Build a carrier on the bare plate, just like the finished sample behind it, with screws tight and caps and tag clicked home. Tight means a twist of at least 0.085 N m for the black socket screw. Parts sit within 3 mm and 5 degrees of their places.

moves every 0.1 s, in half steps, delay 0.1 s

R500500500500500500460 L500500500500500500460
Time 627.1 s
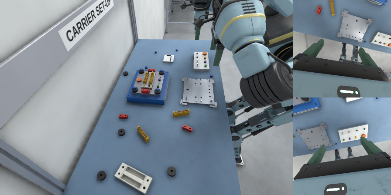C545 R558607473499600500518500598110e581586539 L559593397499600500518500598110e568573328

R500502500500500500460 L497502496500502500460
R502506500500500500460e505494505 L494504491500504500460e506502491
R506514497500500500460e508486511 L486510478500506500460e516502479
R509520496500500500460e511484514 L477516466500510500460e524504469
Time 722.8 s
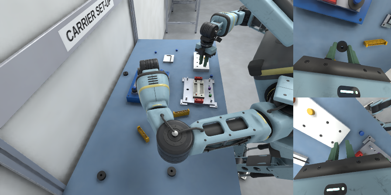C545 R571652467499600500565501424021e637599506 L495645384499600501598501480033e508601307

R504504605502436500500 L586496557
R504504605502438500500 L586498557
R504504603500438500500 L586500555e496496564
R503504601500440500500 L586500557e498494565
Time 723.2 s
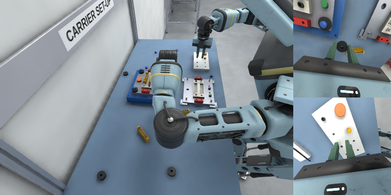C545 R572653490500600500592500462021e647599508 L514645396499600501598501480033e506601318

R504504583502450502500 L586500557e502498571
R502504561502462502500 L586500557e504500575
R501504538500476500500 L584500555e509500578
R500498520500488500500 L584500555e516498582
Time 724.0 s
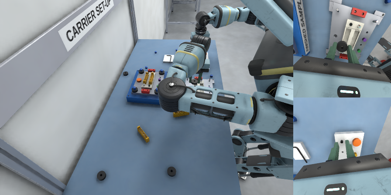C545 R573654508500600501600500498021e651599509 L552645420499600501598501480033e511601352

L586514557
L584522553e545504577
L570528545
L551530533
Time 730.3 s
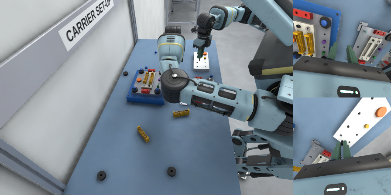C545 R567643468499600501571500571008e634595505 L519638435500600501598500480030e514596358

R483500391498438500500 L433496499
R483506391498438500500 L455500499
R483508393500438500500 L475498499
R483510393500438500500 L490498500
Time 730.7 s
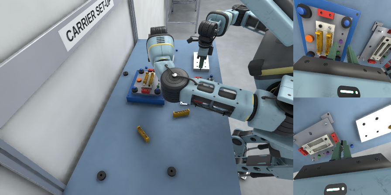C545 R563643444499600500532500595008e619595498 L504637435500600501598500480030e514595359

R483512393500438500500e428502443
R483516393498440500500e431500436
R483516393498440500500e434506431
R486518409500448500500
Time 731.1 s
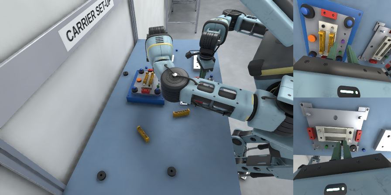C545 R559646421499600500485500599008e603595485 L503637435500600501598501480030e514595359

R490520429500458500500 L500502500
R493514453498472502500
R495508473498484502500
R498504488500492500500
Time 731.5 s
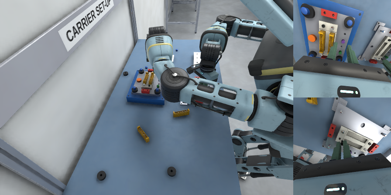C545 R557650405499600500455500589008e594598474 L502637435499600501598501480030e514595359

hold
hold
hold
R500502500
R500506500
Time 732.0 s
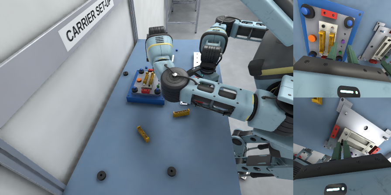C545 R557650403499600500451500587008e593598472 L503637435499600501598501480030e514595359

R500510500
R500510502
R500510502
R500512500
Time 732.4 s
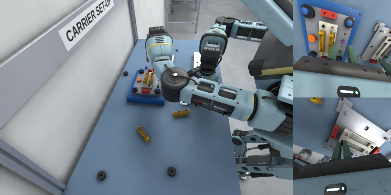C545 R557652403499600500452500587008e593599472 L503637435499600501598501480030e514595359

R500512500
R500512500
R500512500
R500510500
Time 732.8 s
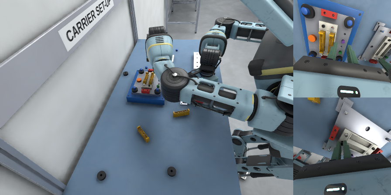C545 R557654403499600500451500587008e593600472 L503637435499600501598501480030e514595359

R500508500
R500506500
hold
hold
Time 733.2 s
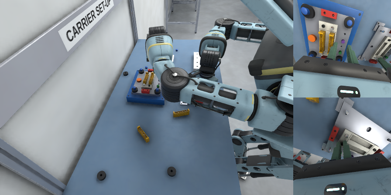C545 R557656403499600500451500587008e593601472 L503637435499600501598501480030e514595359

R500502500500550500500
R500502500500600500500
R500502500498618500500
R500502500498620500500
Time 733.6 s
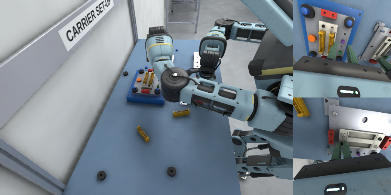C545 R557656403499600500497500600008e593601472 L503637435499600501598501480030e514595359

R500502500498618498500
R500502500500620498500
R500502500500620500500
R500502500500620500500
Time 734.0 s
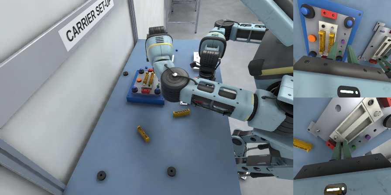C545 R557656403499600500575501566008e593603472 L503637435499600501598501480030e514595359

R500502500498618500500e500500500
R500502500498620500500
R500502500500618500500
R500502500500618500500
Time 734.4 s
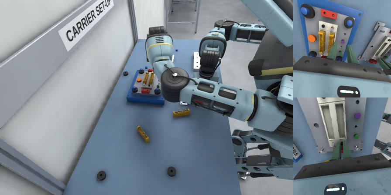C545 R557656403499600499598501483008e593603473 L503637435499600501598501480030e514595359

R500502500500618500500
R500502500500620500500
R500502500500618498500
R500502500498618498500
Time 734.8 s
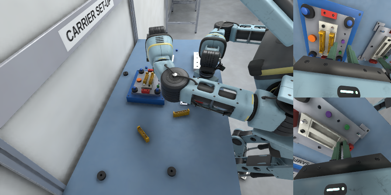C545 R557656403499600500548500412008e593605472 L503637435499600501598501480030e514595359

R500502500500618500500
R500504500500618500500
R500504500500620500500
R500504500500620500500
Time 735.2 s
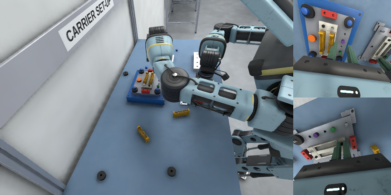C545 R557656403499600499463499407008e593607472 L503637435499600501598501480030e514595359

R500504500500618498500
R500504500500618498500
R500504500500618500500
R500504500500612500500
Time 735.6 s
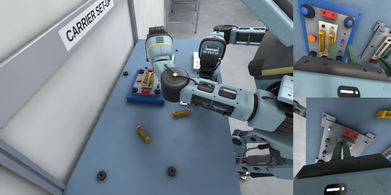C545 R557656403499600500405499470008e593609472 L503637435499600501598501480030e514595359

R500504500500570500500
hold
R500504500500504500500
hold
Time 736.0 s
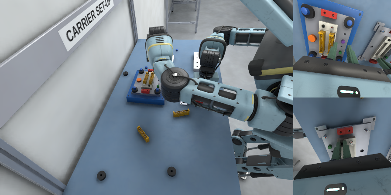C545 R557656403499600500401499512008e593611472 L503637435499600501598501480030e514595359

hold
R500500500500500500500
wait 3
R500500500500500500515
R500500500500500500508
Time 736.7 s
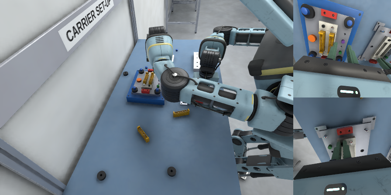C545 R557656403499600500401499513008e593611472 L503637435499600501598501480030e514595359

hold
hold
R500500500500496500500
R500500500500462500500e499472504
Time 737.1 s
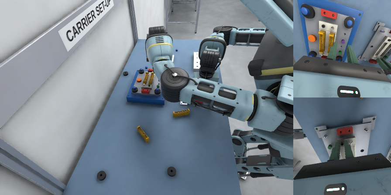C545 R557656403499600500401499512016e593611471 L503637435499600501598501480030e514595359

R500502500500420500500
R500502502500396500500e501478506
R500502500500386500500
R498500500500382500500
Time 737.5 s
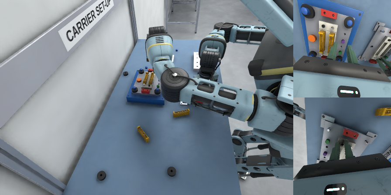C545 R557656403499600500411499454016e593606472 L503637435499600501598501480030e514595359

R500500500500382500500
R500500500500382500500
R500500500500380500500
R500500500500382502500
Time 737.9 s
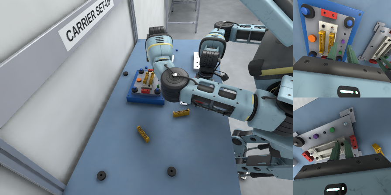C545 R557656403499600500480500402016e593605472 L503637435499600501598501480030e514595359

R500500500500382502500
R500500500500382500500
R500500500500382500500e500488502
R500500500500382500500
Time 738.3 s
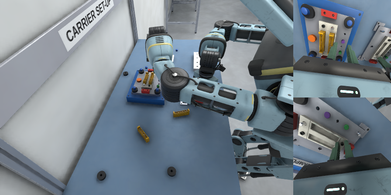C545 R557656403499600500563500422016e593604472 L503637435499600501598501480030e514595359

R500500500500382500500
R500498498500382500500
R500498500500382502500
R500500500500380502500
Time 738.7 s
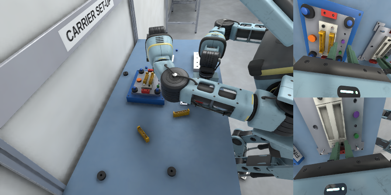C545 R557656403499600500600501499016e593602472 L503637435499600501598501480030e514595359

R500500500500380500500
R500500500502382500500
R500500500500382500500
R500500500500382500500e500492500
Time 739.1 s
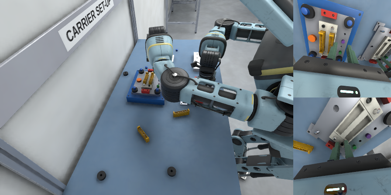C545 R557656403499600500563501578016e593602473 L503637435499600501598501480030e514595359

R500500500500382500500
R500500500502382500500
R500502500502382500500
R500500500500382500500
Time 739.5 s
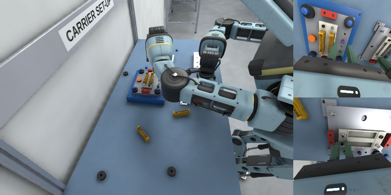C545 R557656403499600500480500598016e593601472 L503637435499600501598501480030e514595359

R500500500500384500500
R500500500500412502500
R500500500500460502500
R500500500500490500500
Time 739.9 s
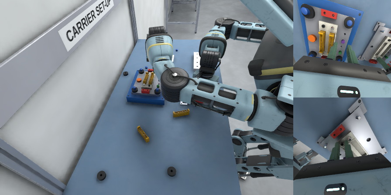C545 R557656403499600500420499561016e593601473 L503637435499600501598501480030e514595359

hold
hold
R500500500500502500484
hold
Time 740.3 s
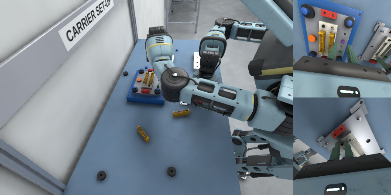C545 R557656403499600500420499559016e593601473 L503637435499600501598501480030e514595359

hold
hold
hold
R500500500500530500500
R500500500500578500500e500494500
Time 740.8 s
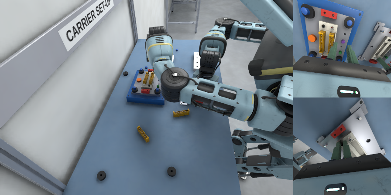C545 R557656403499600500420499560009e593601473 L503637435499600501598501480030e514595359

R500500500500610500500
R500500500500618498500
R500500500500618498500
R502500500500618500500
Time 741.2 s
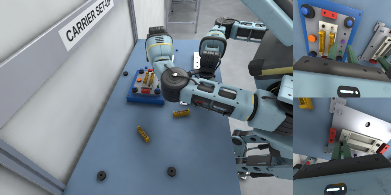C545 R557656403499600500479500598009e593600472 L503637435499600501598501480030e514595359

R502500500500618500500
R502500500498618500500 L500500500
R500500500498618500500
R500500500500618500500
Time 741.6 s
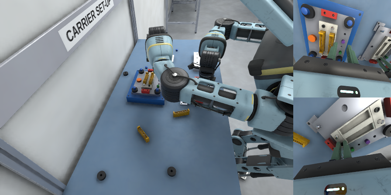C545 R557656403499600500562501578009e593601472 L502637435499600501598501480030e514595359

R500500500500616500500
R500500500500618500500
R500500500500618500500
R500500500498618500500e500500500
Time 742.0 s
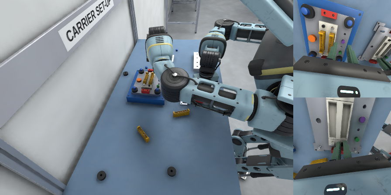C545 R557656403499600500600501501009e593602472 L503637435499600501598501480030e514595359

R500500500498620500500
R500500500500618500500
R500500500500618500500
R500502500500618500500
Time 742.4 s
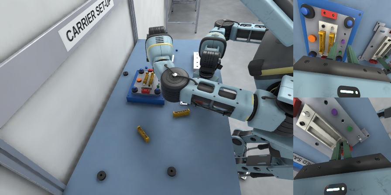C545 R557656403499600500564501423009e593603473 L503637435499600501598501480030e514595359

R500502500500620500500
R500502500500618498500
R500502500500618498500
R500502500500616500500
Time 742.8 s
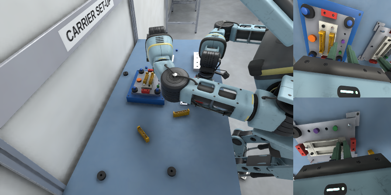C545 R557656403499600500480500402009e593605472 L503637435499600501598501480030e514595359

R500502500500616500500
R500502500500620500500e500502500
R500502500500618500500
R500502500500616500500
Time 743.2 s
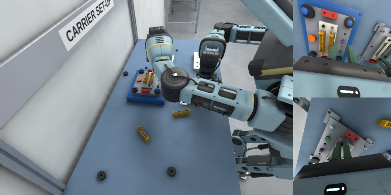C545 R557656403499600500412499453009e593606472 L503637435499600501598501480030e514595359

R500502502500586500500
R500502502500540500500
R500502502500510500500
hold
